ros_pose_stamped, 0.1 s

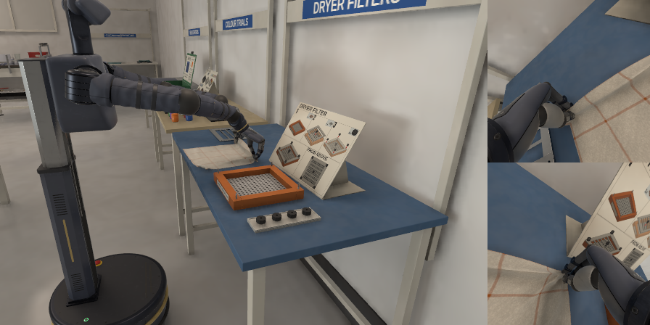R 714 -71 890, 0 -1 -100, 95 -30 0, 0, tips 14 43 124, 22 54 127, 3 43 124, -12 47 122, -28 49 109. L 702 183 889, -9 -1 -100, -99 -5 9, 0, tips 14 -43 124, 22 -50 126, 4 -52 126, -13 -47 122, -28 -48 110. Base. Camera 265 -1396 1388, 27 90 -36, 96 -28 0
right_pose: {position: {x: 0.7144, y: -0.0713, z: 0.8899}, orientation: {x: 0.806, y: 0.593, z: -0.001, w: 0.004}}
right_gripper: {position: 0.0000}
right_thumb: {thumb_x: 0.0137, thumb_y: 0.0430, thumb_z: 0.1241}
right_index: {index_x: 0.0216, index_y: 0.0541, index_z: 0.1266}
right_middle: {middle_x: 0.0034, middle_y: 0.0430, middle_z: 0.1236}
right_ring: {ring_x: -0.0124, ring_y: 0.0469, ring_z: 0.1219}
right_little: {little_x: -0.0277, little_y: 0.0489, little_z: 0.1094}
left_pose: {position: {x: 0.7022, y: 0.1835, z: 0.8892}, orientation: {x: 0.724, y: -0.688, z: -0.031, w: 0.035}}
left_gripper: {position: 0.0000}
left_thumb: {thumb_x: 0.0141, thumb_y: -0.0435, thumb_z: 0.1243}
left_index: {index_x: 0.0225, index_y: -0.0505, index_z: 0.1258}
left_middle: {middle_x: 0.0044, middle_y: -0.0517, middle_z: 0.1257}
left_ring: {ring_x: -0.0129, ring_y: -0.0466, ring_z: 0.1216}
left_little: {little_x: -0.0279, little_y: -0.0484, little_z: 0.1097}
base: {forward: 0.0000, left: 0.0000, turn_left: 0.000}

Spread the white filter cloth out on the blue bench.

right_pose: {position: {x: 0.7222, y: -0.0703, z: 0.8816}, orientation: {x: 0.805, y: 0.593, z: 0.000, w: 0.004}}
right_gripper: {position: 0.0005}
right_thumb: {thumb_x: 0.0193, thumb_y: 0.0736, thumb_z: 0.1086}
right_index: {index_x: 0.0193, index_y: 0.0332, index_z: 0.1172}
right_middle: {middle_x: 0.0046, middle_y: 0.0380, middle_z: 0.1205}
right_ring: {ring_x: -0.0125, ring_y: 0.0479, ring_z: 0.1220}
right_little: {little_x: -0.0275, little_y: 0.0493, little_z: 0.1093}
left_pose: {position: {x: 0.7095, y: 0.1844, z: 0.8811}, orientation: {x: 0.723, y: -0.688, z: -0.040, w: 0.045}}
left_thumb: {thumb_x: 0.0192, thumb_y: -0.0746, thumb_z: 0.1083}
left_index: {index_x: 0.0193, index_y: -0.0312, index_z: 0.1168}
left_middle: {middle_x: 0.0047, middle_y: -0.0428, middle_z: 0.1215}
